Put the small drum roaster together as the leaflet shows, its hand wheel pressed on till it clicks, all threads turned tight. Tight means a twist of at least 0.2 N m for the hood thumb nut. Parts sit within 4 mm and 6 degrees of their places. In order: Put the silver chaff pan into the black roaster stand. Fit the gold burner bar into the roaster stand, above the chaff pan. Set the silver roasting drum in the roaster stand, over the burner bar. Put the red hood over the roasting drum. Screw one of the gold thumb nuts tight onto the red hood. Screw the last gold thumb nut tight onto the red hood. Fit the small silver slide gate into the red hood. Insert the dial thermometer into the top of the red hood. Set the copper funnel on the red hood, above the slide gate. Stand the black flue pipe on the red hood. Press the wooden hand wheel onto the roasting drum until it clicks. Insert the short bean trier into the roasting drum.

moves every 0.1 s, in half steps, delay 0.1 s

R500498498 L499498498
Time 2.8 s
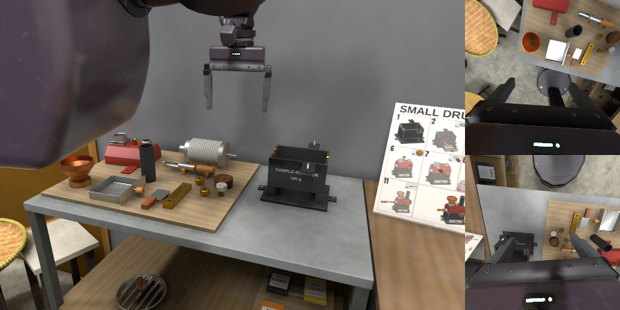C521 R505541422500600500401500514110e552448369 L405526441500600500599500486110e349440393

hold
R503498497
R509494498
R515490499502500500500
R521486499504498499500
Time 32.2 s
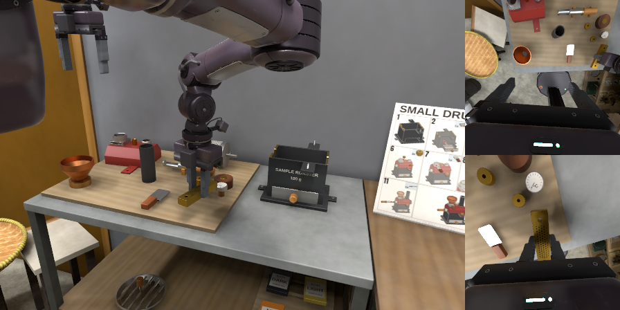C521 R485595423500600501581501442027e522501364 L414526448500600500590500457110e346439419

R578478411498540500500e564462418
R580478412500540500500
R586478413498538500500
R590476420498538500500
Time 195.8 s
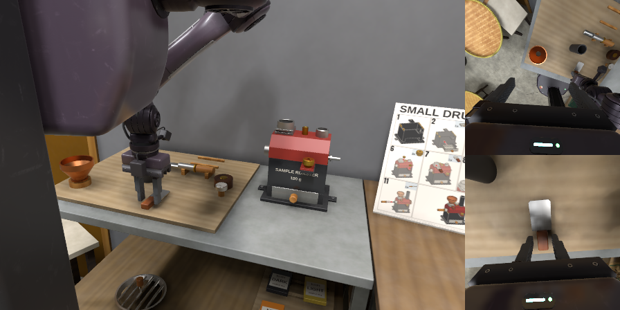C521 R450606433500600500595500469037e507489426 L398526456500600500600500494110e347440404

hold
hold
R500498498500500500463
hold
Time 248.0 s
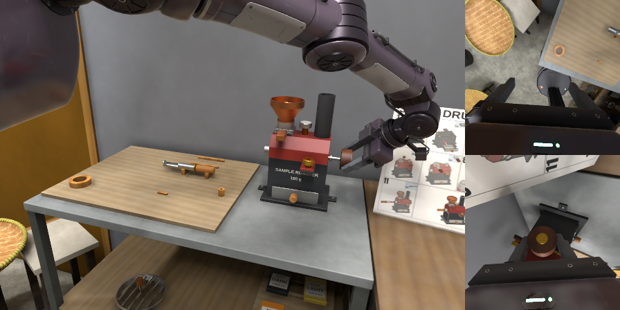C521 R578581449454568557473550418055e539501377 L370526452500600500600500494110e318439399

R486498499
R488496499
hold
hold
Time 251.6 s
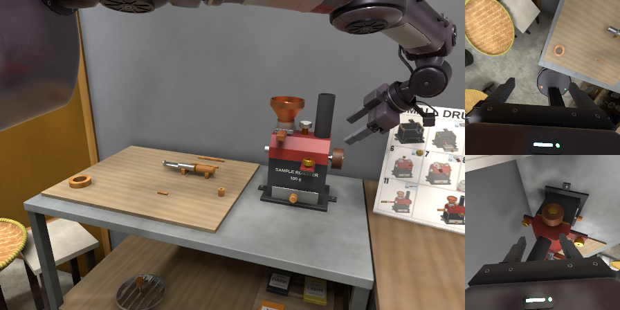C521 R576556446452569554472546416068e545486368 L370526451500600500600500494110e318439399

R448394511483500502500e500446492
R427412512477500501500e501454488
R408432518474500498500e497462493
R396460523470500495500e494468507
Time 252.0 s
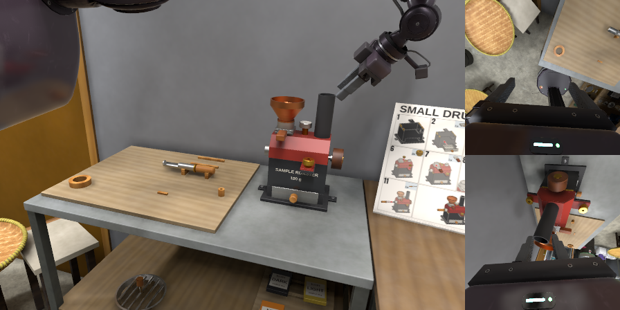C521 R566534449451575544470533411037e546475365 L370526452500600500600500494110e318439399

R389482528469500491500e490474526
R389502534472500487500
R391518534475500486500e483480545
R398532534477502484500e477476556
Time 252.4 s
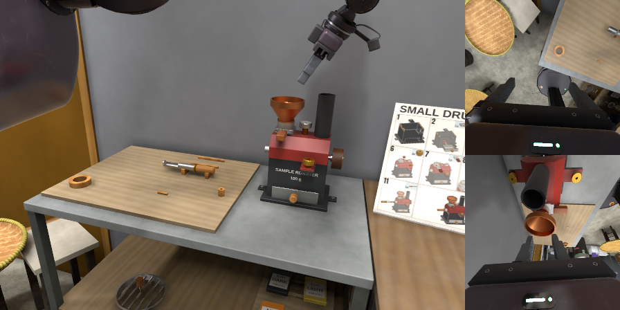C521 R542529455457586526471514405037e544470367 L370526452500600500600500494110e318439399

R402542535479502483500e470482567
R406550534484502482500e465488572
R410558534488502483500
R417566532489502485500
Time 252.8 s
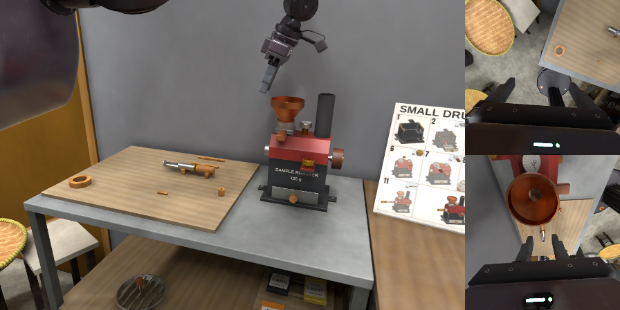C521 R521539463469594512471502404037e538466380 L370526452500600500600500494110e318439399

R419574530493502488500
R424580527496502491500
R429584524497502493500
R433588523
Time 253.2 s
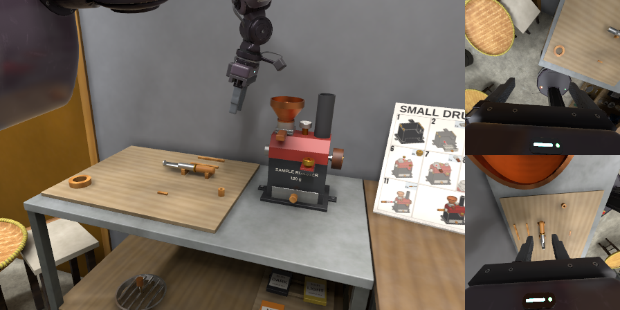C521 R502556471479598505470499405037e530469395 L370526452500600500600500494110e318439399

R436592520502502499500
R438594518
R443590517502502500500
R452576513504502501500
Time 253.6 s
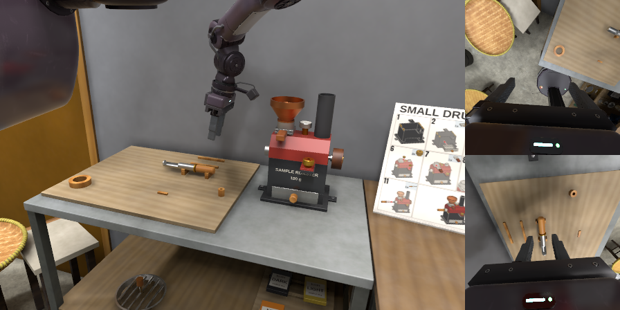C521 R486580477481598505468499405037e518482407 L370526452500600500600500494110e318439399

R465556510
R483528504
hold
hold
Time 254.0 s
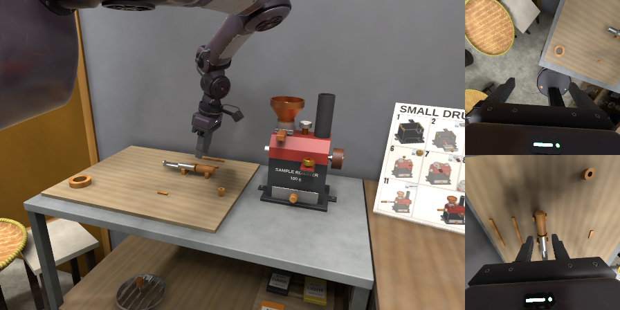C521 R480590479481598507468500405037e514487410 L370526452500600500600500494110e318439399

hold
hold
R502498499
R504498499
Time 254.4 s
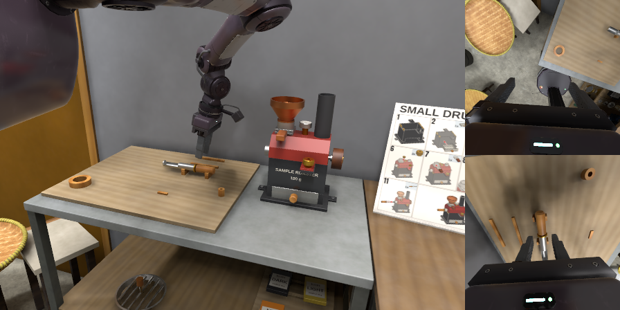C521 R480590479481598507468500405037e515487410 L370526452500600500600500494110e318439399

R505498497
hold
hold
hold
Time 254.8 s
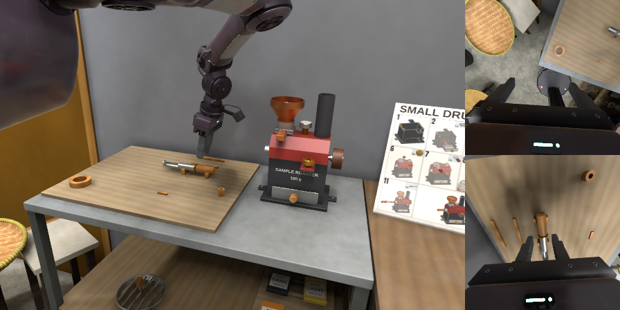C521 R481590479481598507468500405037e515487409 L370526452500600500600500494110e318439399

R494520499
R490542500500500502500
R490550500
R494546501
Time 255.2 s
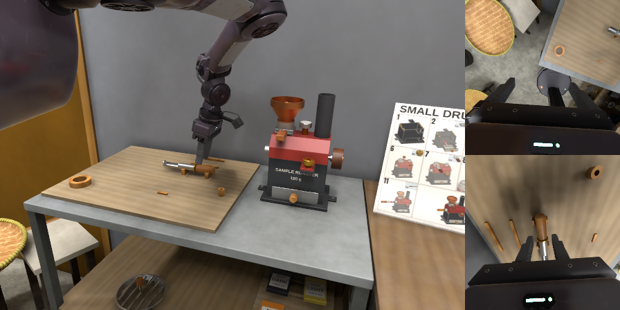C521 R479596479480598506468500405037e513490410 L370526452500600500600500494110e318439399

R497536497
R499526496
R499512498
R500502498
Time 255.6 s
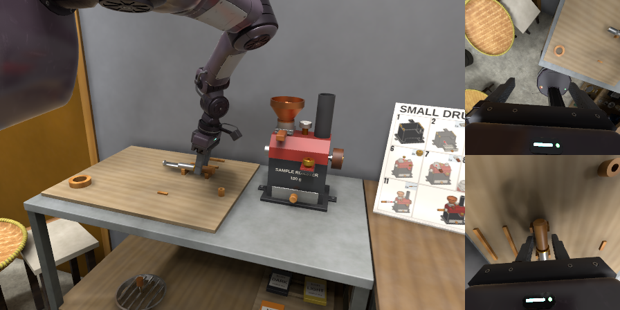C521 R479604479480598507468500405037e509496412 L370526452500600500600500494110e318439399

hold
R499498496500500500463
hold
hold
R500498498
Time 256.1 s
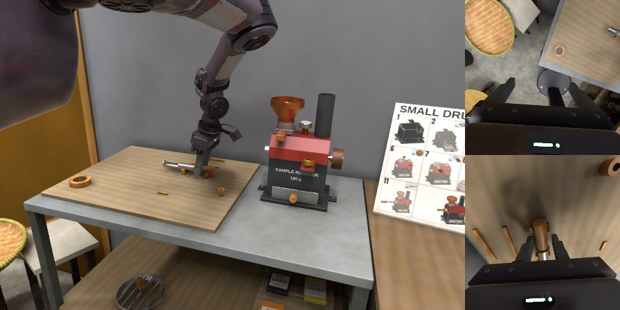C521 R479604479480598507468500405034e509496412 L370526452500600500600500494110e318439399

hold
hold
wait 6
R501470496500496498500e499476504
R501444496503486497500
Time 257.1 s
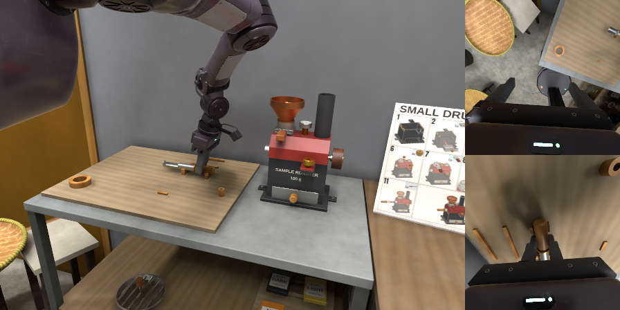C521 R479604479480598506468500405022e510494412 L370526452500600500600500494110e318439399

R503452497506468493500
R508476494507448489500
R507486496509438486500
R509488496509438486500
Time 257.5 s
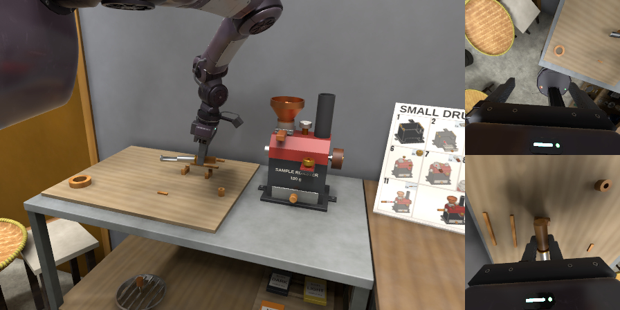C521 R480596479483598506492504400022e510488412 L370526451500600500600500494110e318439399

R507488496509438486500e490488508
R507488496509438486500e496498501
R510488494509436488500e498492501
R512488494507436487500e497494503
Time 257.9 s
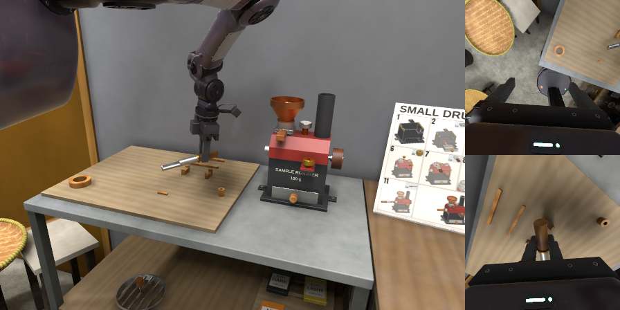C521 R481593479492599507540510409022e510484413 L370526452500600500600500494110e318439399

R509486496506436485500e493494504
R509486496506436485500e497496503
R507488496503436486500e493492504
R508488494499438485500e488488509
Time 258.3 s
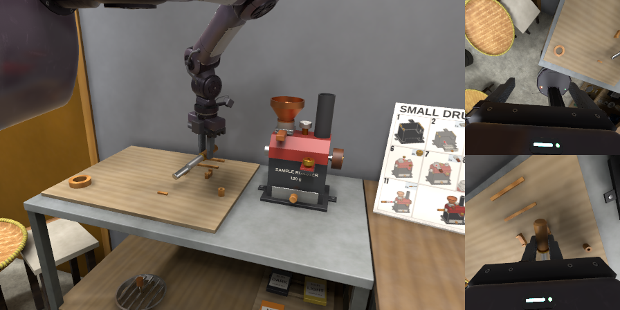C521 R484591478499600509583506445022e510481413 L370526452500600500600500494110e318439399

R509486496500436484500e490496506
R508488494500436484500e493494504
R510488494497436485500e488498506
R509486496495436485500e486496507
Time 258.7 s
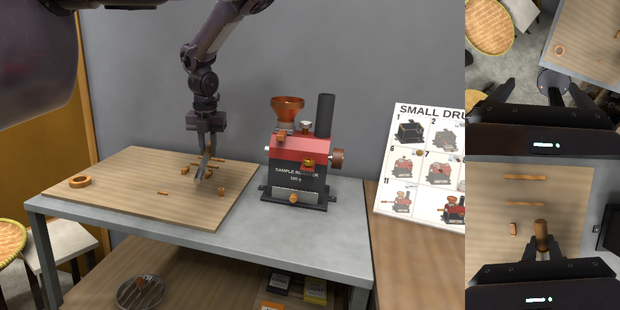C521 R485589477506599510599496485022e509479413 L370526452500600500600500494110e318439399

R508488494493438484500e486498507
R508486494491438484500e484500509
R510486494489438485500e484502509
R510488494489438485500e484498509
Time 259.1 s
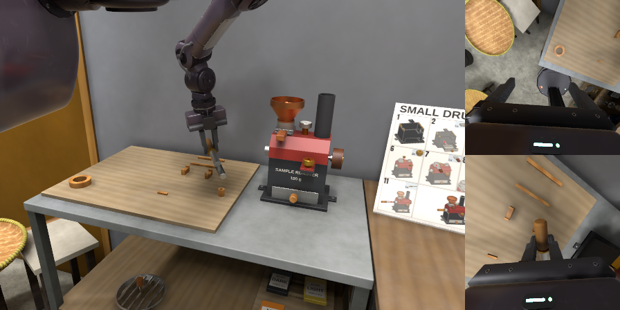C521 R487586477513599510593484534022e508478414 L370526452500600500600500494110e318439399

R510488494488436483500e486500507
R509486496488436483500e488498506
R510488494489440485500e495504503
R509488496491444486500e495502503
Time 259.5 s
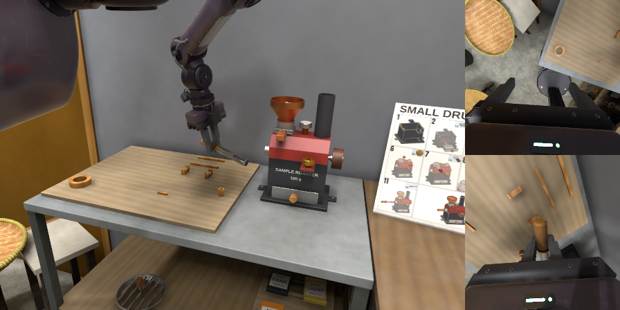C521 R490584476521597509563479575022e506477414 L370526452500600500600500494110e318439399

R518492492493456488500e502500499
R523492491494470492500e512506494
R516496491497486497500
hold
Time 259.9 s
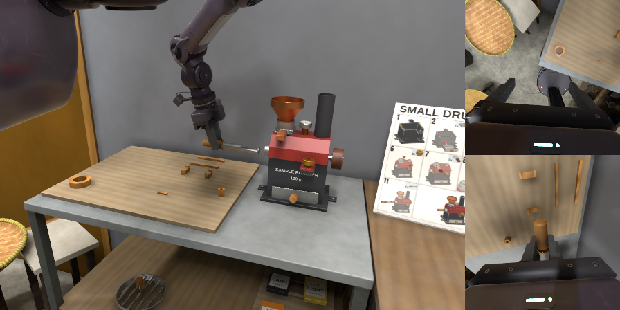C521 R493582475526596511532481593022e509477413 L370526452500600500600500494110e318439399

hold
hold
hold
hold
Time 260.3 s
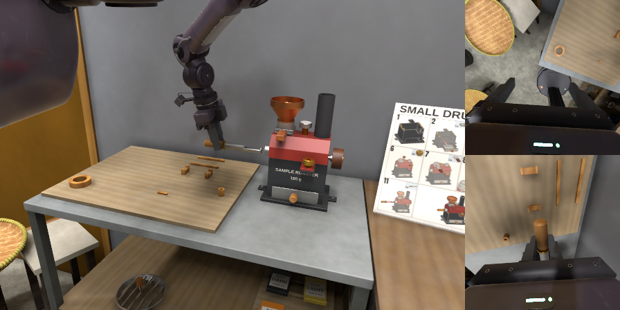C521 R494582475526596511531481593022e509477413 L370526452500600500600500494110e318439399

R503496497500498498500
R505496497
R509496498500500498500
R509496496
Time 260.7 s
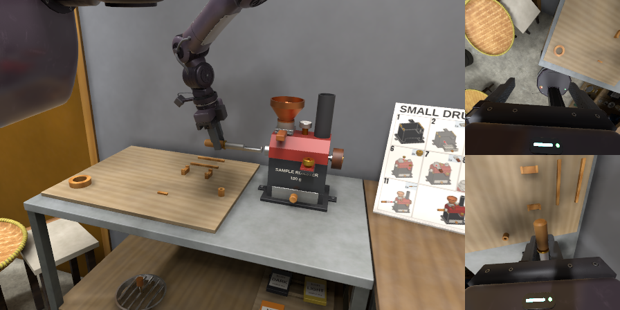C521 R494582475526596512530480593022e510477413 L370526452500600500600500494110e318439399

R510498494
R510498494
R512498494e510512494
R512498494e510514494
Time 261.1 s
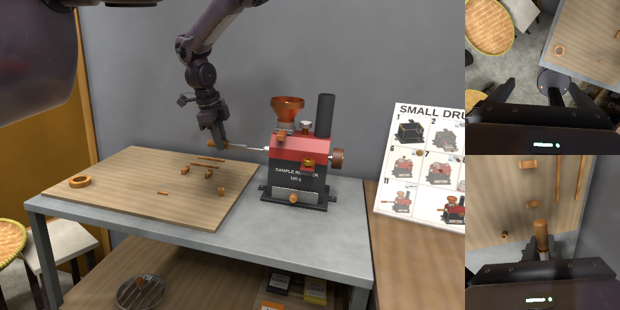C521 R496582475527596512530480593022e511477412 L370526452500600500600500494110e318439399

R510498492e504514499
R510496494e502504499
R510500494
R503498497500500498500
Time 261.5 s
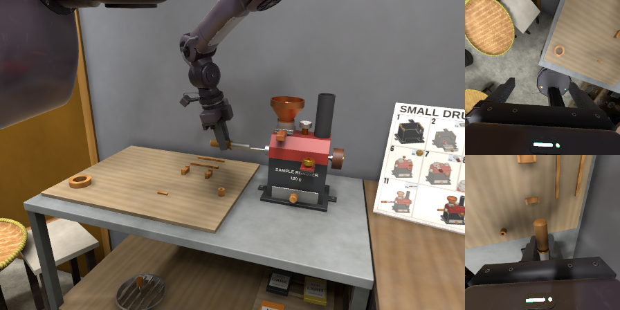C521 R499582474527596512530480593022e514478410 L370526452500600500600500494110e318439399

hold
hold
hold
hold
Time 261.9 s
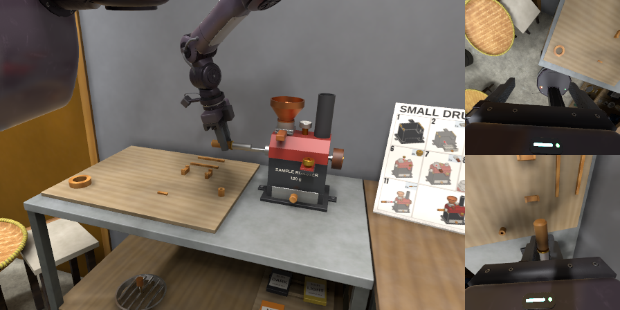C521 R499582474527596512530480593022e514478410 L370526452500600500600500494110e318439399

R521498488
R543498481
R554498480
R554498480
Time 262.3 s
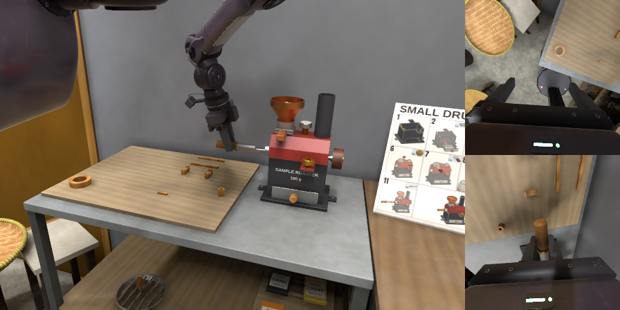C521 R504582472527595512530480593022e517478408 L370526452500600500600500494110e318439399

R554498480e530510476
R550498481e531514472
R543498483
R534498485
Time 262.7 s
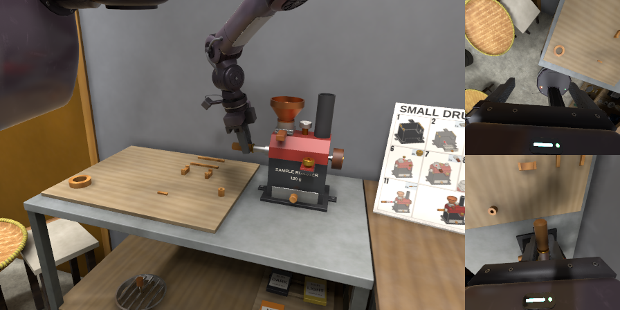C521 R516582468527596512530480593022e525479401 L370526452500600500600500494110e318439399

R527498490
R518500492
R510498494
hold
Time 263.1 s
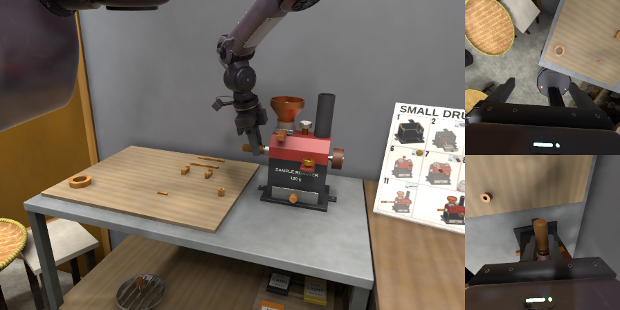C521 R522582466527596512530480593022e528479398 L370526452500600500600500494110e318439399

hold
R499498498500500502514
hold
hold
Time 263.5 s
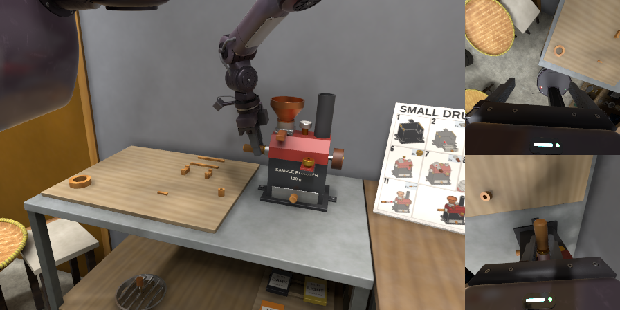C521 R523582466526596512530480593022e529479398 L370526452500600500600500494110e318439399

hold
hold
hold
R497494497
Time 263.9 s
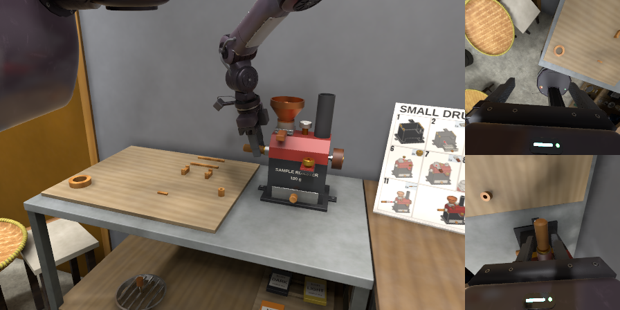C521 R523582466526596512530480593036e529479398 L370526452500600500600500494110e318439399

R486472497
R471448493
R449442474
R430444455
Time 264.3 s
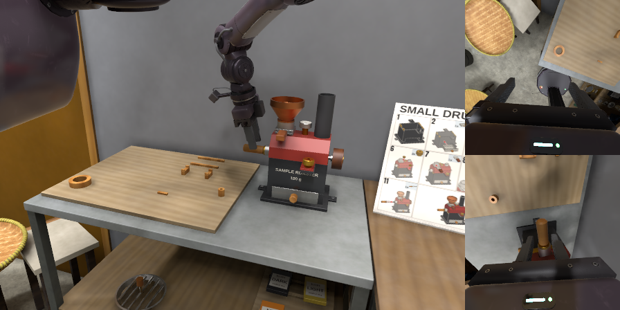C521 R518575465526596512530480593036e529476397 L370526452500600500600500494110e318439399

R421450443
R419454440e493470503
R432462447e483460510
R450472460e479454512
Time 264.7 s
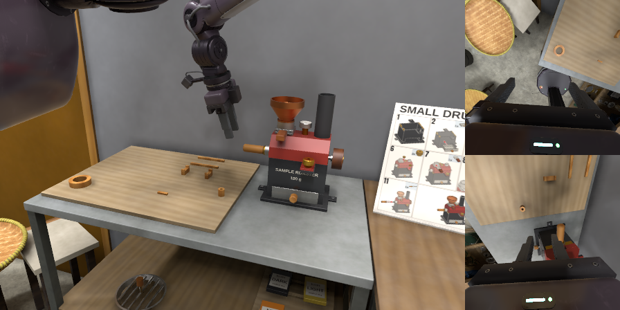C521 R501564453526596512530480593036e530471395 L370526452500600500600500494110e318439399

R472486477
hold
hold
R500500498500500500500
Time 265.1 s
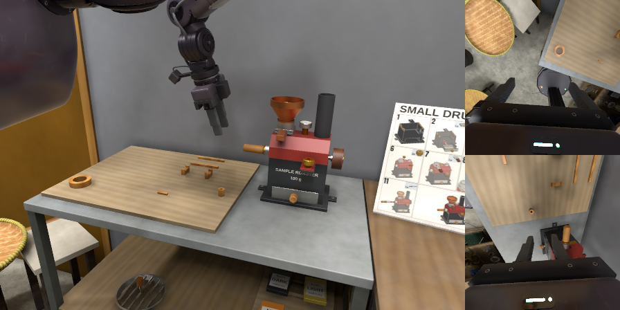C521 R496561449526596512530480593036e527465396 L370526452500600500600500494110e318439399

hold
hold
hold
hold
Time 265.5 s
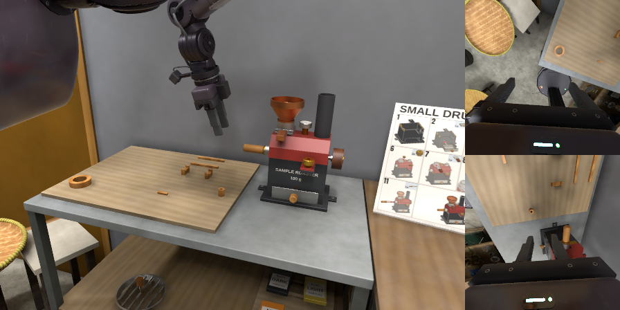C521 R496562449527596512530480593036e527465396 L370526452500600500600500494110e318439399

hold
hold
hold
hold
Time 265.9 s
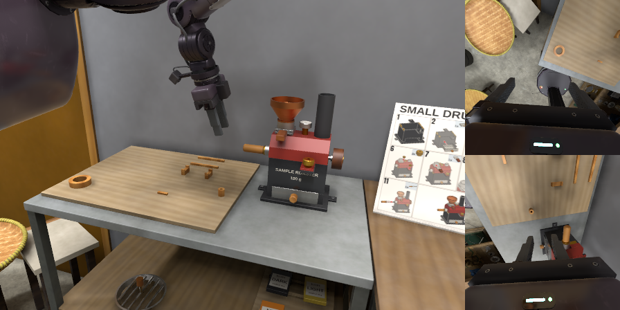C521 R496562449527596512530480593036e527465396 L370526452500600500600500494110e318439399

done
